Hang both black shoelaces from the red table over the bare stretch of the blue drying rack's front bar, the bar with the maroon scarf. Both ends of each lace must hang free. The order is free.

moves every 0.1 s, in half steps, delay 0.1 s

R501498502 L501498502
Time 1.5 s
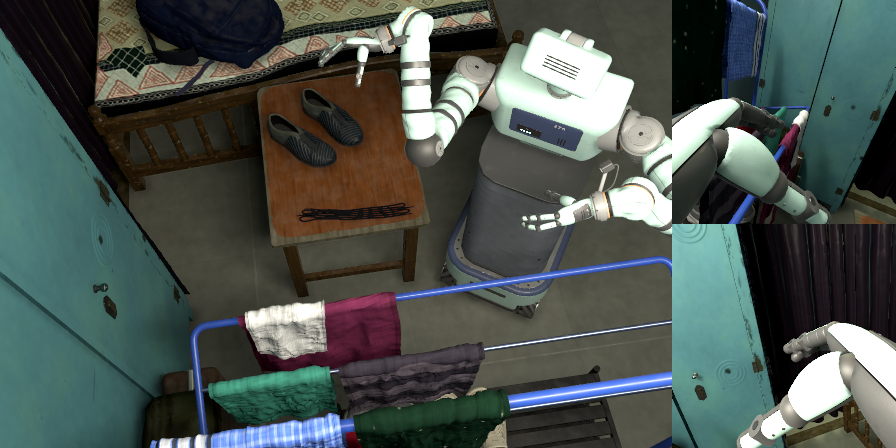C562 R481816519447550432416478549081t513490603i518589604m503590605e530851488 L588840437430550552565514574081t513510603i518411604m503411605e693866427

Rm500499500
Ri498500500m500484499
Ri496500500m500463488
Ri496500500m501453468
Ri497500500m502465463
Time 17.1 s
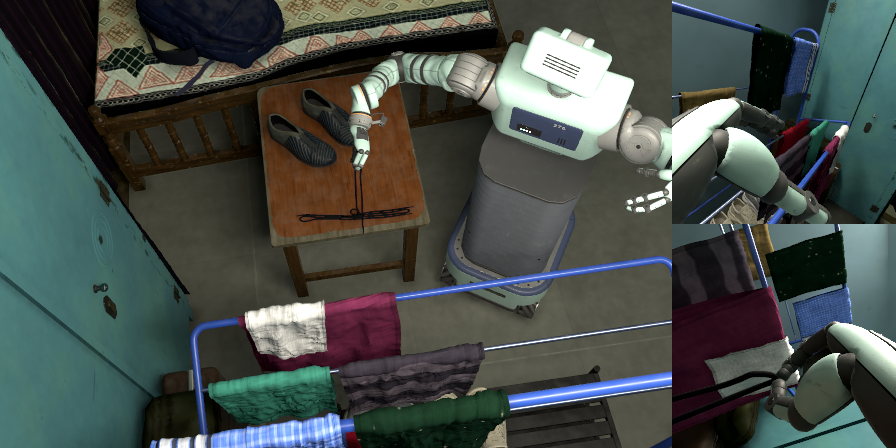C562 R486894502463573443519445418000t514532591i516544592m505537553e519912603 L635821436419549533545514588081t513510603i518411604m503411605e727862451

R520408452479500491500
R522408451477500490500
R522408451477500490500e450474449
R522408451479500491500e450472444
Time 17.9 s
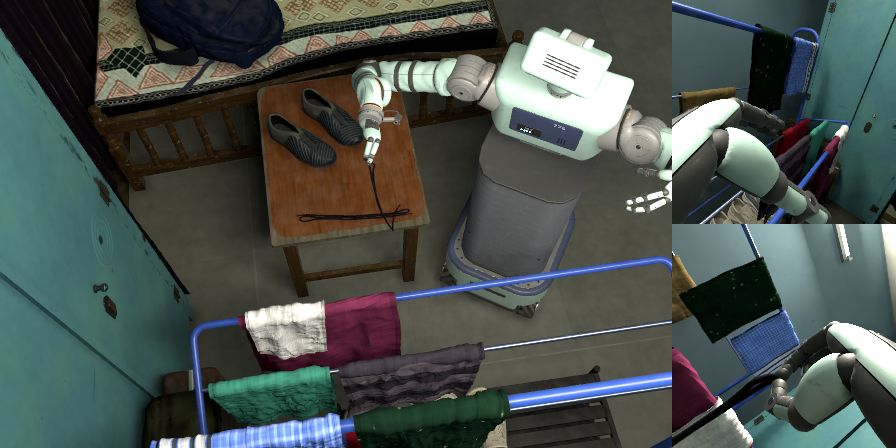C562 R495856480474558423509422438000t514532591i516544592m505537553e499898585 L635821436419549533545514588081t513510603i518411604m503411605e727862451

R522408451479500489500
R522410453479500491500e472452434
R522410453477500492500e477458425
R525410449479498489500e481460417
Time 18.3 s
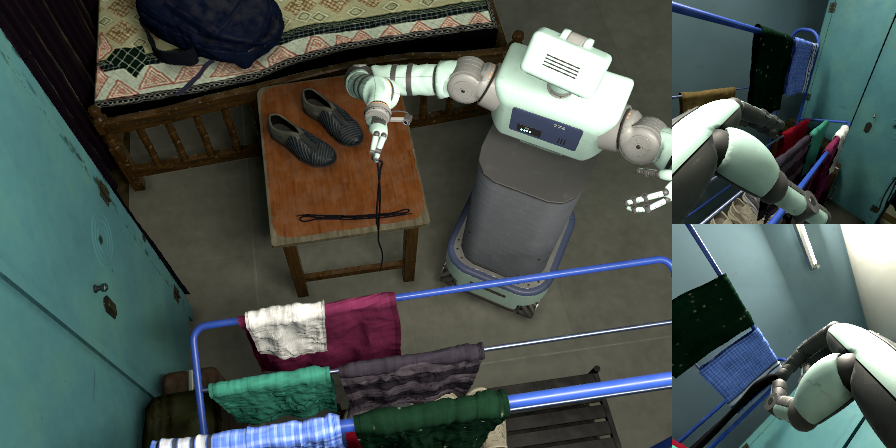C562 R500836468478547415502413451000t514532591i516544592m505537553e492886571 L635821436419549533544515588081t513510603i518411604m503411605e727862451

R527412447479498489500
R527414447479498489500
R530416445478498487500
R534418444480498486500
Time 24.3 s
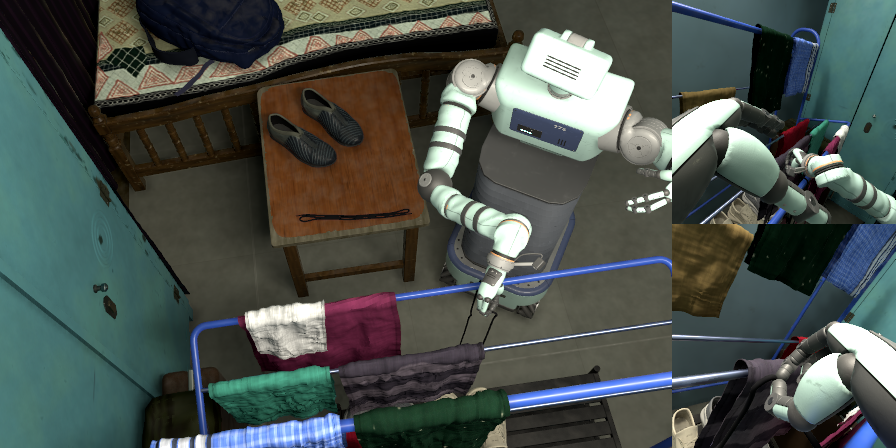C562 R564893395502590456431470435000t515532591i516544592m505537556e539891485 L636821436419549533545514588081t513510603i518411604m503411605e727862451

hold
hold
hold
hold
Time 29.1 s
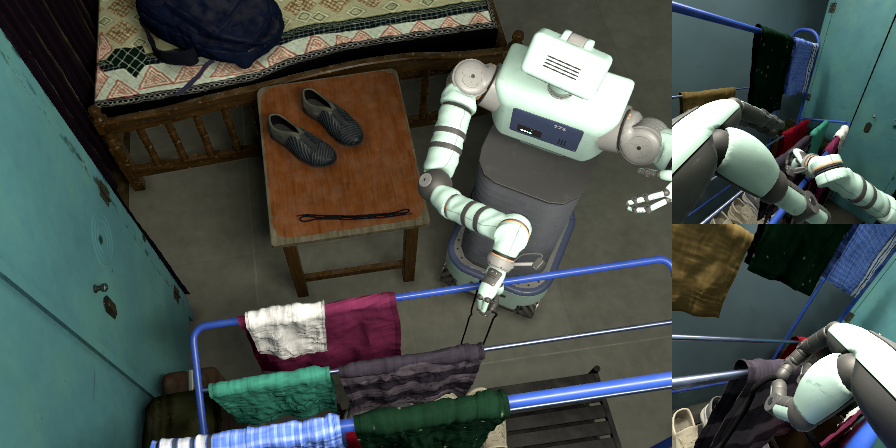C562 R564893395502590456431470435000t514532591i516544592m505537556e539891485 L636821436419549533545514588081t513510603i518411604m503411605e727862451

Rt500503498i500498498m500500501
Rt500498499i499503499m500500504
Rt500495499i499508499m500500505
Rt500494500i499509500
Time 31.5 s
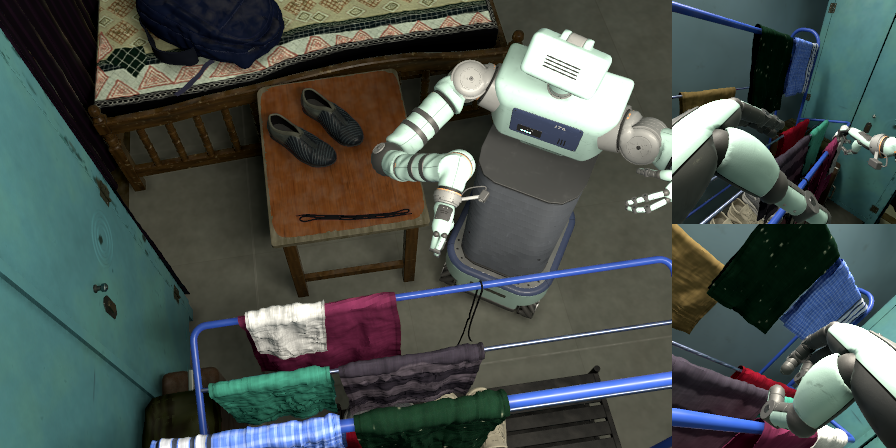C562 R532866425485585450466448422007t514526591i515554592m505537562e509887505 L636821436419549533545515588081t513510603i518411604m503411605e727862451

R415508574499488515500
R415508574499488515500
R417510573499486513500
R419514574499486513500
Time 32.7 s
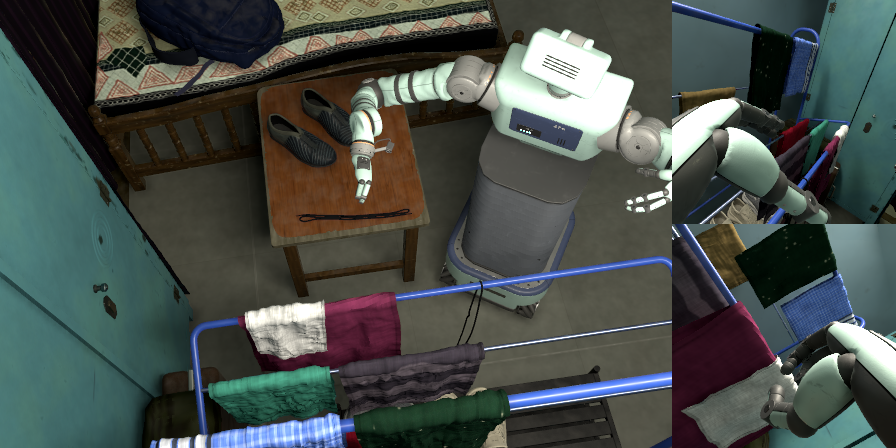C562 R488889474476579443507443418007t514526591i515554592m505537562e500907575 L635821436419549533545514588081t513510603i518411604m503411605e727862451

R508590559509494501500e559550559
R515592556509496501500e564546555
R519592555509496501500e567540551
R518592553509496501500e567534547
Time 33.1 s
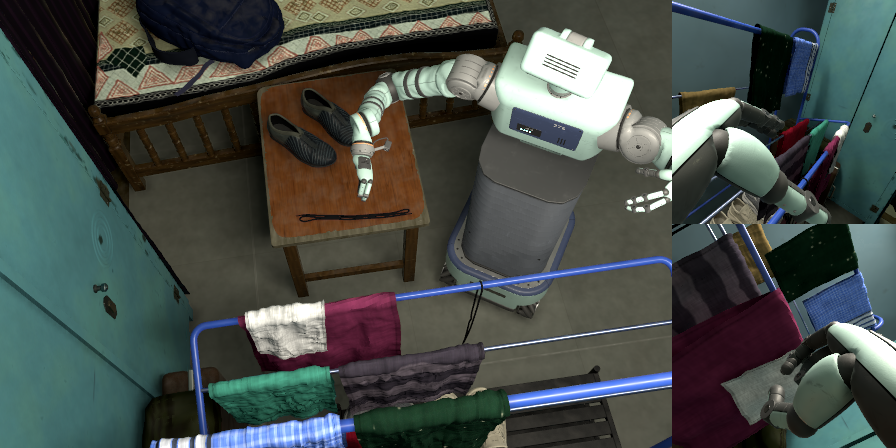C562 R490909487477582447511448415007t514526591i515554592m505537562e514918589 L635821436419549533545514588081t513510603i518411604m503411605e727862451

R520592552509496501500e567528545
R522592551509496501500e567522540
R523590549510496498500e565518535
R525590548510496498500e565514529
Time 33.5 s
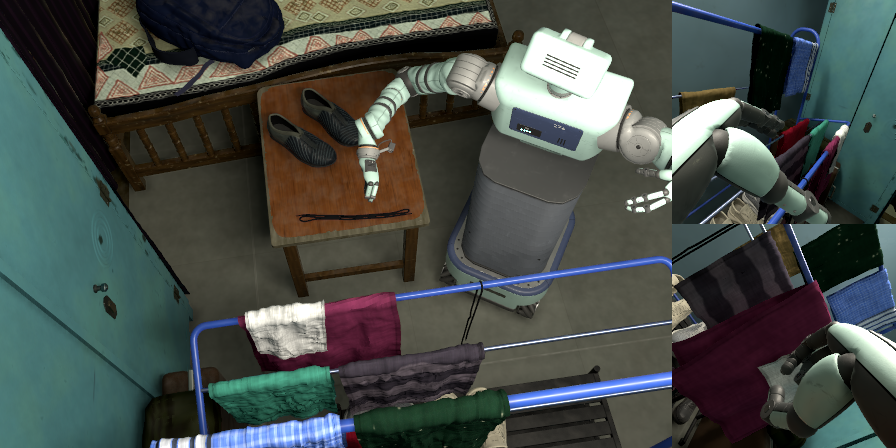C562 R494931499478584451514453413007t514526591i515554592m505537562e530925600 L636821436419549533545514588081t513510603i518411604m503411605e727862451

R529592547510496498500e564512527
R531592546510498498500e560510522
R532592543512498498500e556510517
R534590543512498498500e554508511
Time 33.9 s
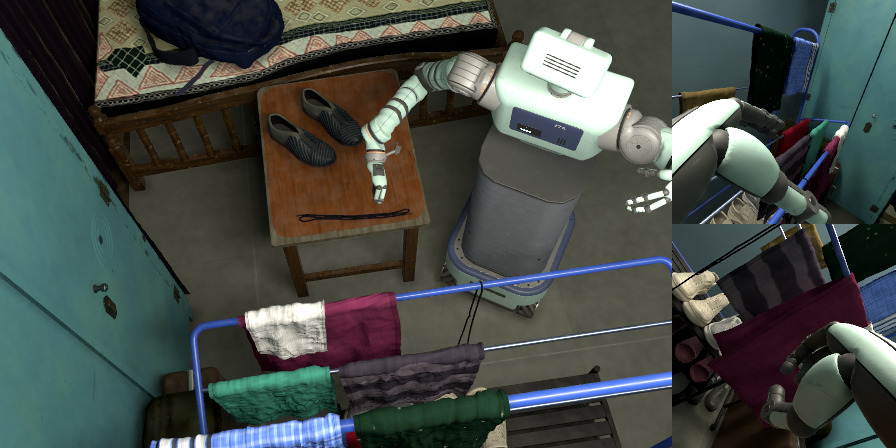C562 R501952509480588457516460410007t514526591i515554592m505537562e545928606 L636821436419549533545514588081t513510603i518411604m503411605e727862451

R536590542514498497500e550506508
R539590539514498497500e546506503
R540590536514498497500e545506500
R540590538514498497500e542508497
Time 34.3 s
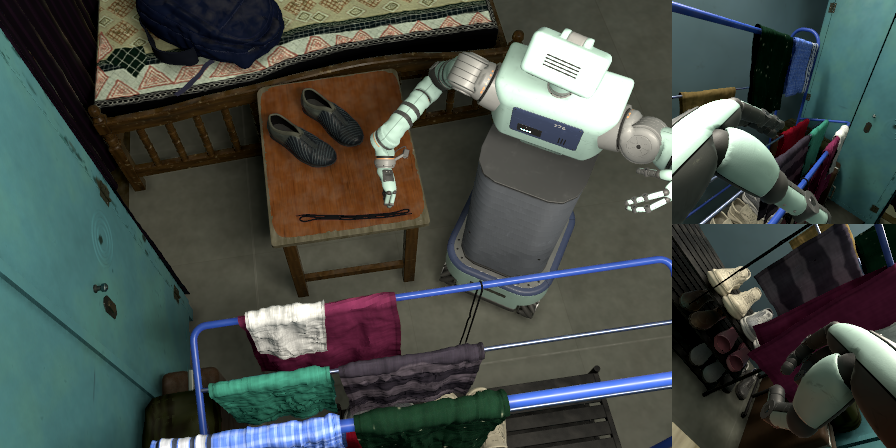C562 R509973518482592465516468407007t514526591i515554592m505537562e557930608 L636821436419549533545514588081t513510603i518411604m503411605e727862451

R539582534511498496500
R533572530511500496500
R524556523510500498500
R517538517506500498500
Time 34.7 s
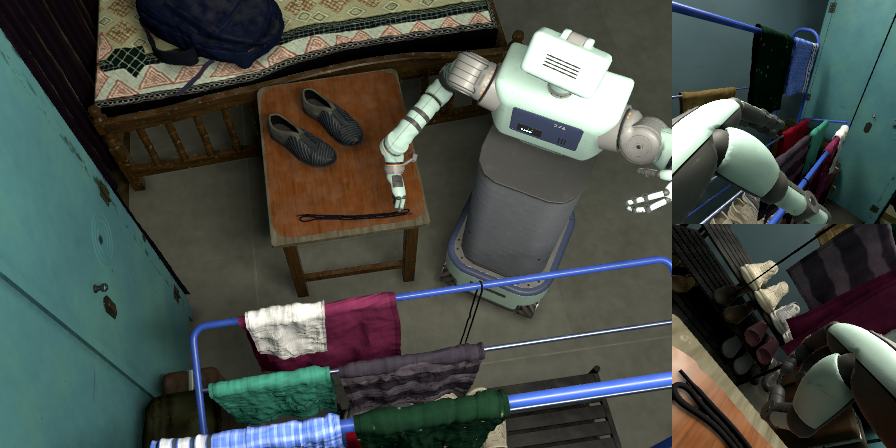C562 R517991525485595473516476404007t514526591i515554592m505537562e565931607 L636821436419549533545514588081t513510603i518411604m503411605e727862451

R511518511504500499500
R503504503
hold
hold
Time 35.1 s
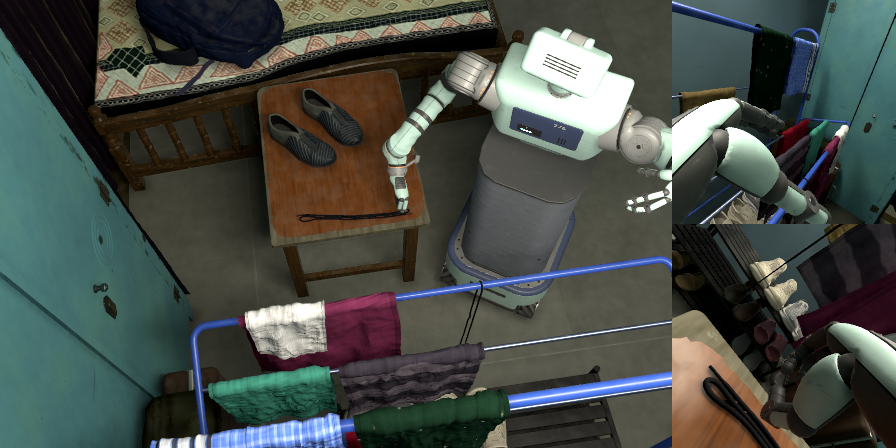C562 R519995527486596476516478404007t514526591i515554592m505537562e567932607 L636821436419549533545514588081t513510603i518411604m503411605e727862451

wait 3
R500498500
hold
hold
R501512502500498500500
R501526502
R501534502499498498500
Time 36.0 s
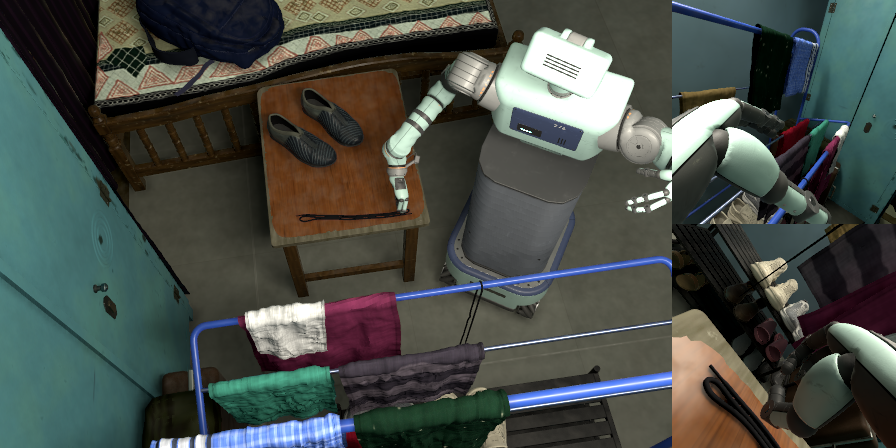C562 R519996527486596476517478404007t514526591i515554592m505537562e566932606 L636821436419549533545514588081t513510603i518411604m503411605e727862451

R501536502499498498500e500514478
R500530500500498500500
R501522502
R501518502
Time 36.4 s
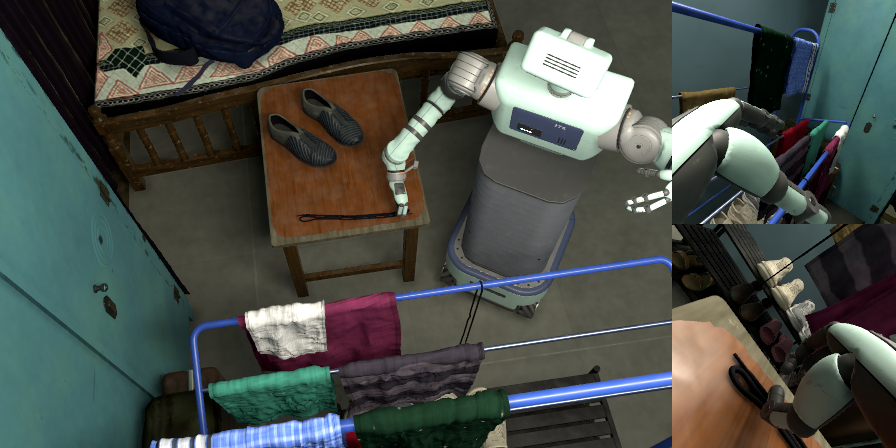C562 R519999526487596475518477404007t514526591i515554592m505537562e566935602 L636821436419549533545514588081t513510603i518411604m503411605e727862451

R501514502
R501508502
hold
hold
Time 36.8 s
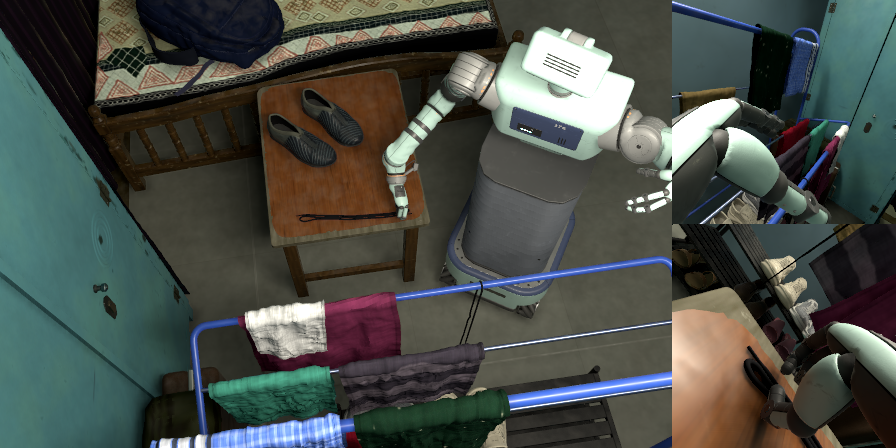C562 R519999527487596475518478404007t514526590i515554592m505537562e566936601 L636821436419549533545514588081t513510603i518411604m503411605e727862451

R498498516
R494498530
R493498543
R494500550t501499501
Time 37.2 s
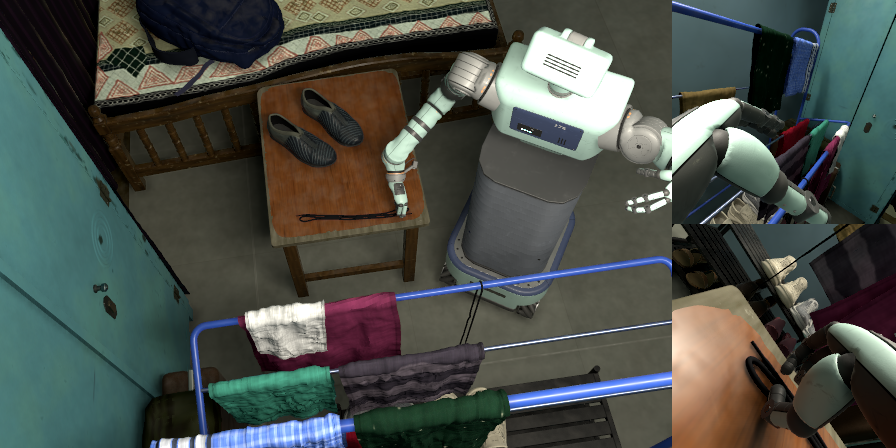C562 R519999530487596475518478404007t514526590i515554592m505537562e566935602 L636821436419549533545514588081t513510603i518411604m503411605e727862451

R493500543
R495498532
R496498519
Rt500498501
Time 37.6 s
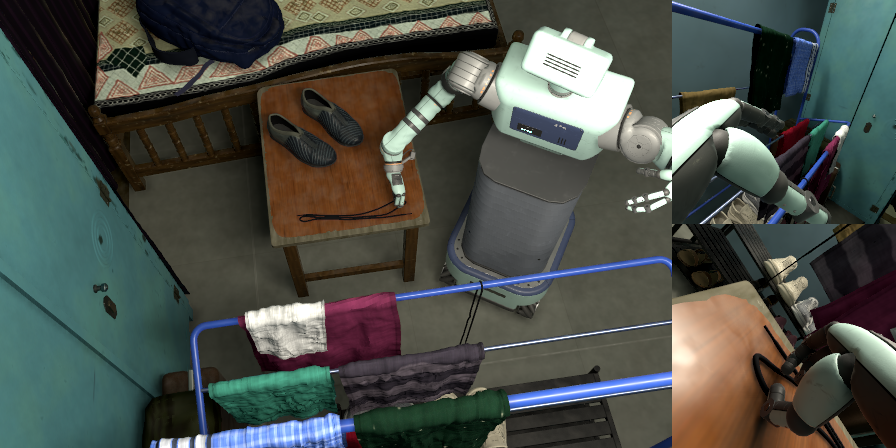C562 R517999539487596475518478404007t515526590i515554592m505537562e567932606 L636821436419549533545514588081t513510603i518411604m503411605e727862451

hold
hold
R501496502501496504500
R500492500505492509500
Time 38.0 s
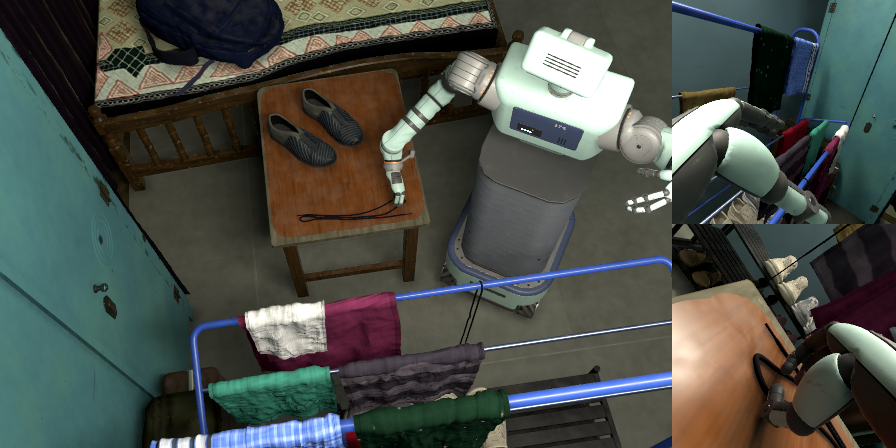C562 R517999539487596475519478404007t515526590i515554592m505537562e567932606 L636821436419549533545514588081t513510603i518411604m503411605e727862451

R501490497510490513500t500498501
R502488495512486519500t499500500
R505490490512482521500
R506494487512482521500t500501499
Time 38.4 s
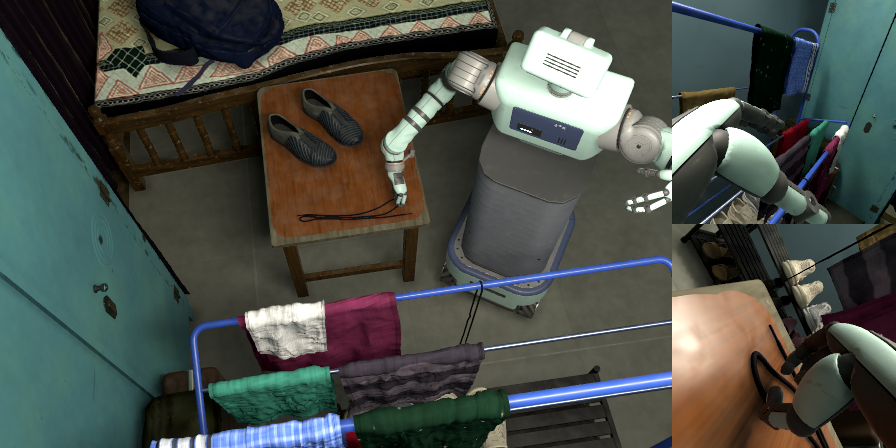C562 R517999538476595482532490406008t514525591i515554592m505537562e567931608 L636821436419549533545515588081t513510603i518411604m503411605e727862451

R506498487512486519500
R505502490510488513500
R502504493506492510500
R502506495505496507500
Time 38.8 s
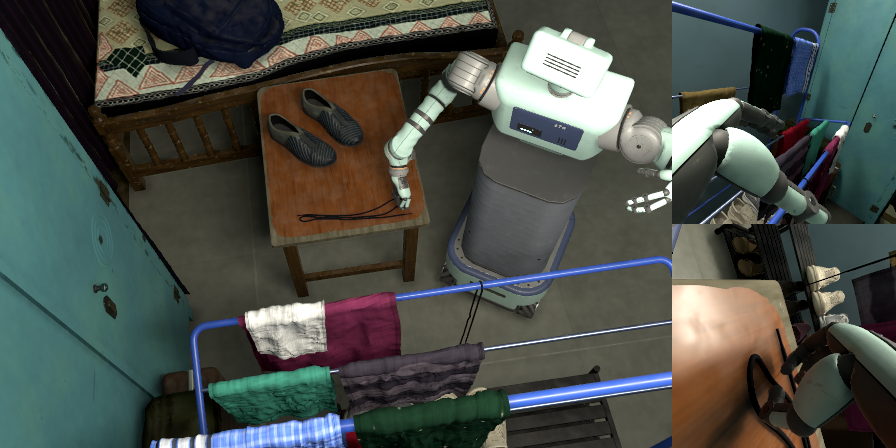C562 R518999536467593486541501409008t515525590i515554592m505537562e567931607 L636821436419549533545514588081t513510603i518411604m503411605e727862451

R501512497e505510490
R500514500500498500500e502510489
R501508502
hold
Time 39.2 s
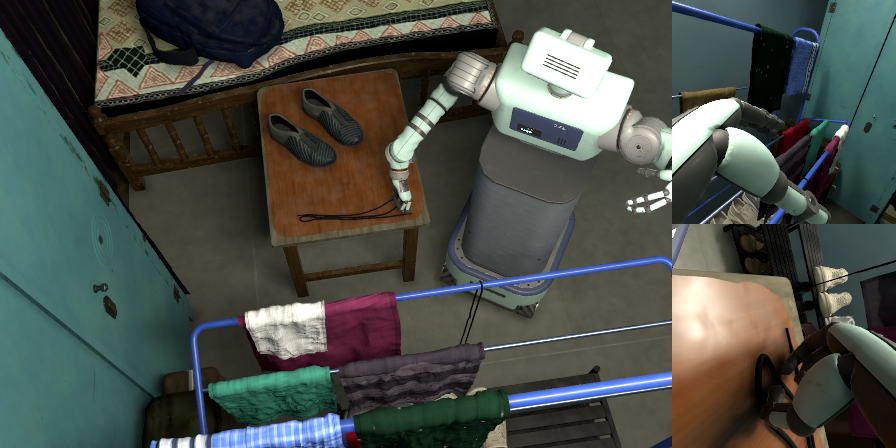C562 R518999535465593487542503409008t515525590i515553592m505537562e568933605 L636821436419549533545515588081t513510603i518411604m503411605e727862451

hold
Rt500504500i501495500
hold
hold
Rt500502500i500495500
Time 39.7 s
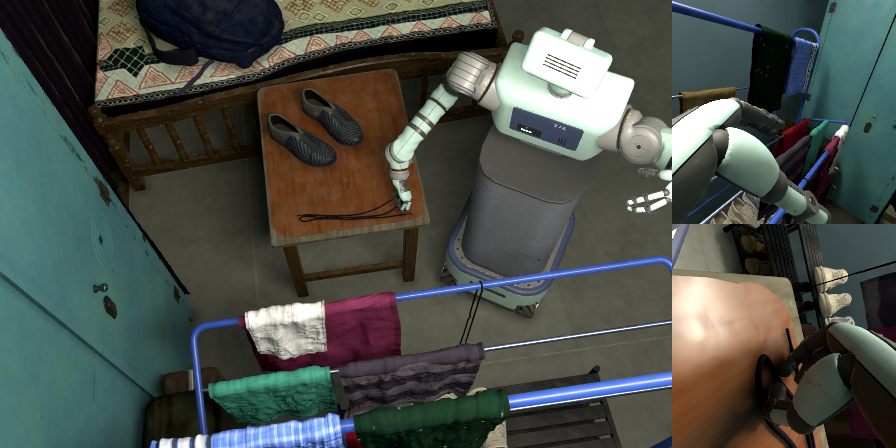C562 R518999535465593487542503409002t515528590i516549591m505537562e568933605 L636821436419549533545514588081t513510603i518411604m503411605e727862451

Rt500502500
Rt500503500i500496501
Rt500504500i501496500
Rt500504500i501496500
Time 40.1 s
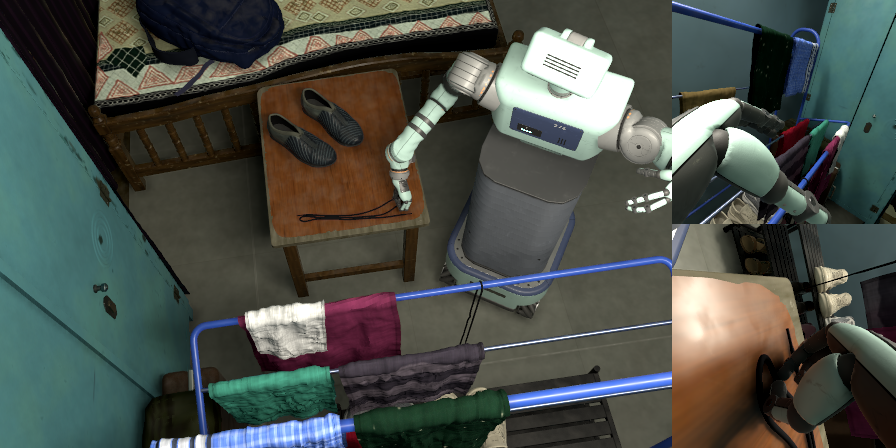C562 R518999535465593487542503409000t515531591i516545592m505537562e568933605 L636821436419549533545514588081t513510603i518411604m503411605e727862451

Rt500504500i501495499
R499502503t500505500
Rt500503498i500497498
Rt500505497i500495497m500500498
R499500503t500508495i501492495m500500497
R499492503t501508496
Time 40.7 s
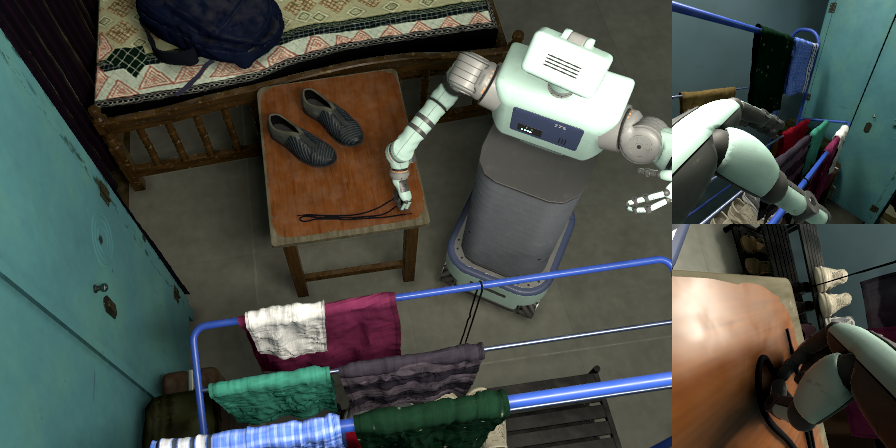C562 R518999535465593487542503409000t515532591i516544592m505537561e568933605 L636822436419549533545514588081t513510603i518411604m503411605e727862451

R500482500m500500497
R500470500t500506497i501495497
R501458502t500504498i500496498m500500497
R501442502
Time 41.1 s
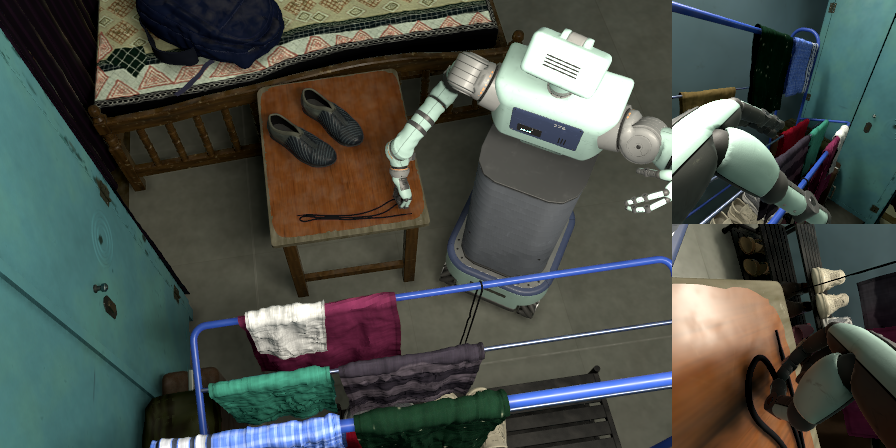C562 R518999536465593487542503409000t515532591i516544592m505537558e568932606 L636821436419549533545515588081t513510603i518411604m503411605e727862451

R501436502m500500498e502482521
R498436501t500505497i501495497e501482519
R498446501t500506497m500500499
R500462500i501494496m500501498
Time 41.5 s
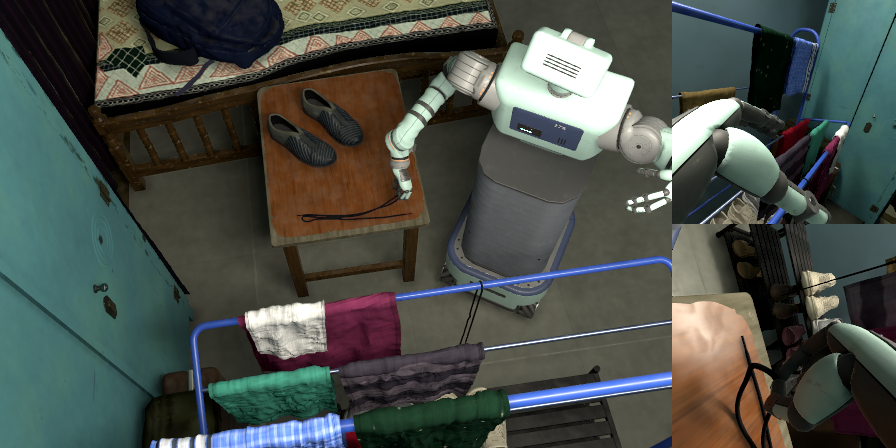C562 R518989535465593487542503409000t515532591i516544592m505537555e568927612 L636821436419549533545515588081t513510603i518411604m503411605e727862451

R501476502i501495497
Rt500504498i501496498m500500499
Rm500499501
hold
Rm500500502
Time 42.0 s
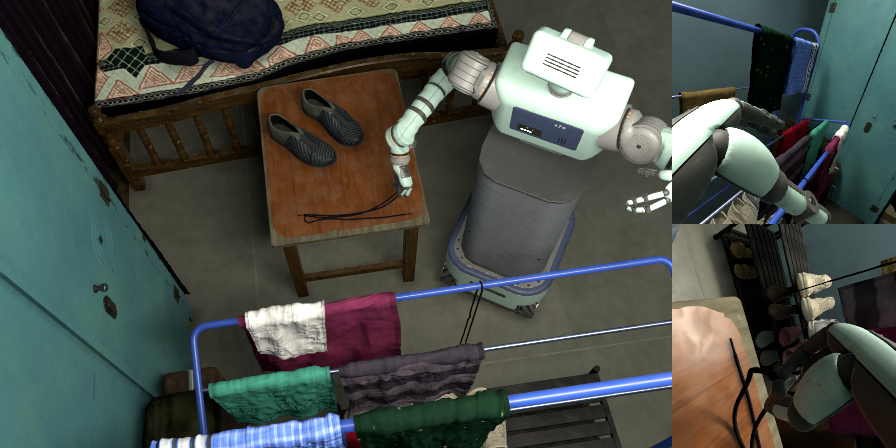C562 R518987535465593487542503409000t515532591i516544592m506537555e568926613 L636821436419549533545514588081t513510603i518411604m503411605e727862451

hold
R497494499
R488482492496500501500
R476468483494500502500
R465452475492498501500
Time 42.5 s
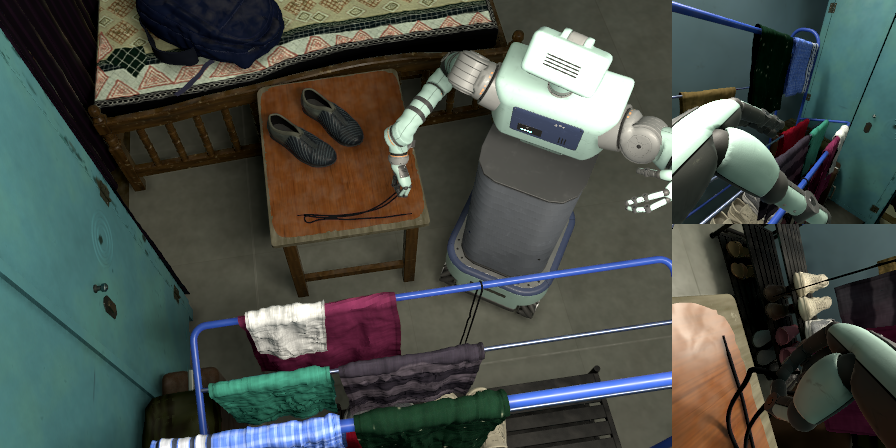C562 R516984534465592485542502409000t515532591i516544592m505537556e566926613 L636821436419549533545514588081t513510603i518411604m503411605e727862451

R454436469487498501500e449500496
R445426463486498501500e443500492
R442422460484498504500t500505497
R441420458484498504500t500504498
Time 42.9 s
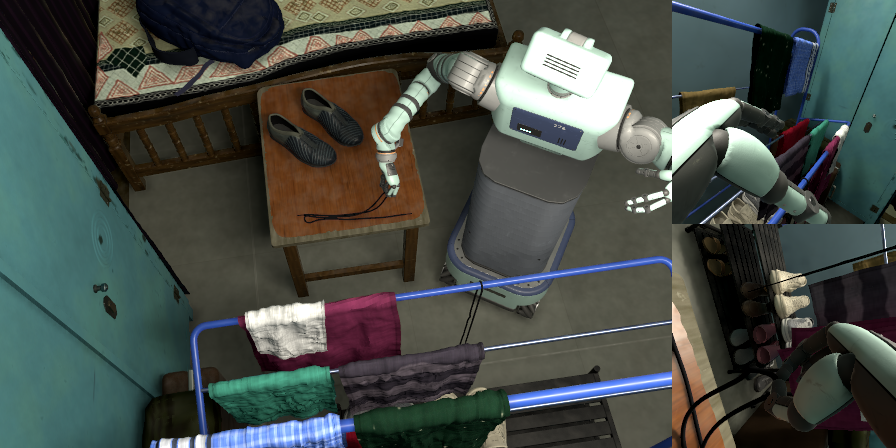C562 R505970526464590476544494410000t515532591i516544592m505537556e555925613 L636821436419549533545514588081t513510603i518411604m503411605e727862451

R440418457484498502500
R442418456484498502500t500505497e435494476
R448418456484498502500i501495497m500500499
R456416453484498502500
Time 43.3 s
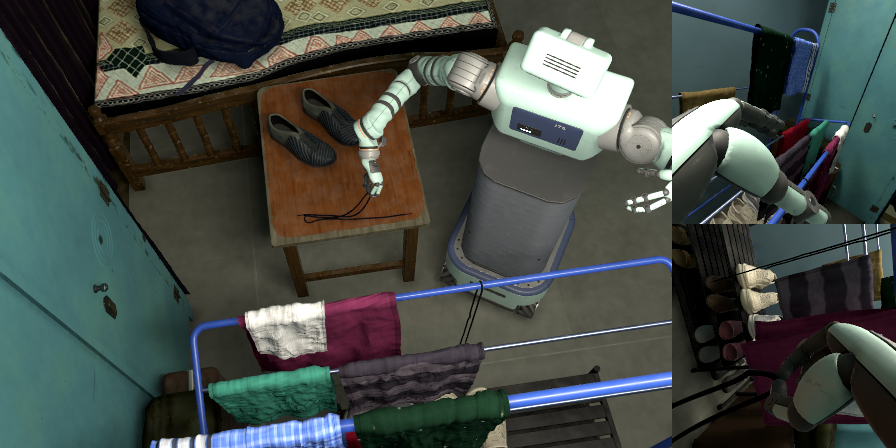C562 R492952515463586465545484412000t515532591i516544592m505537556e540923609 L635821436419549533545515588081t513510603i518411604m503411605e727862451

R463412450483498500500t500504498i500496498
R471410447484498498500
R481408445483496496500e442486462
R491408443483496494500i501495497m500500501e448488460
